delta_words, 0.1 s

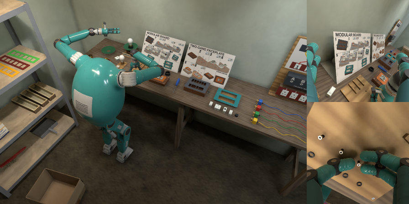R -171 1331 1603, 0 100 1, 97 0 25, 7, tips 0 -13 129, 12 11 130, -12 11 130. L -320 1008 1815, 98 7 16, 18 -35 -92, 126, tips 0 75 145, 12 -74 147, -12 -74 147. Base. Camera 2171, 0 73 68, 100 0 0

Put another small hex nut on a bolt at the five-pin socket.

R right 1 near 1 close 1t500500500i500500500m500500500 L right 0t500500501i500500500m500500500 B500500500
